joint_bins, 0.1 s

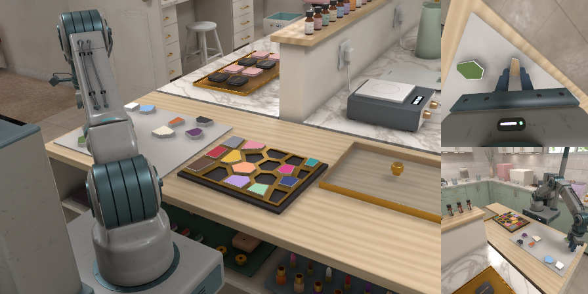R joints -55 52 2 65 -1 63 103, 425 540 26, -1 0 -100, 73 68 0, 23. Torso joints 478. Camera -381 -544 609, 71 53 -47, 57 -82 -5

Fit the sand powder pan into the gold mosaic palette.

128 126 128 127 128 131 128 0 128
